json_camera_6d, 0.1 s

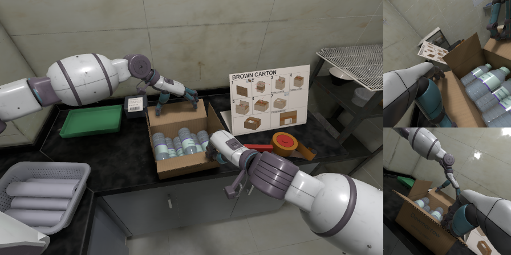R 69 90 639, -23 36 90, -38 -89 26, 0, tips 17 61 147, 32 56 153, 4 67 155. L -65 -79 815, 5 66 75, -97 22 -13, 119, tips 24 25 145, 30 -140 147, 6 -145 145. Base. Head 20 46. Camera 701, 0 -70 -72
{"right": {"position": [0.069, 0.090, 0.639], "rotation": [-0.895, 0.286, -0.342, -0.383, -0.886, 0.261], "gripper": 0.000, "thumb": [0.017, 0.061, 0.147], "index": [0.032, 0.056, 0.153], "middle": [0.004, 0.067, 0.155]}, "left": {"position": [-0.065, -0.079, 0.815], "rotation": [0.250, 0.717, -0.651, -0.967, 0.222, -0.127], "gripper": 0.119, "thumb": [0.024, 0.025, 0.145], "index": [0.030, -0.140, 0.147], "middle": [0.006, -0.145, 0.145]}, "base": [0.000, 0.000, 0.000], "head": [0.358, 0.799]}

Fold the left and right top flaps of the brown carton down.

{"right": {"position": [0.069, 0.092, 0.641], "rotation": [-0.895, 0.286, -0.343, -0.384, -0.885, 0.264], "gripper": 0.000, "thumb": [0.021, 0.065, 0.147], "index": [0.031, 0.053, 0.152], "middle": [0.006, 0.062, 0.152]}, "left": {"position": [-0.065, -0.078, 0.818], "rotation": [0.251, 0.716, -0.651, -0.966, 0.223, -0.128], "gripper": 0.119, "thumb": [0.022, 0.021, 0.146], "index": [0.030, -0.140, 0.147], "middle": [0.006, -0.142, 0.146]}, "base": [0.000, 0.000, 0.000], "head": [0.357, 0.799]}
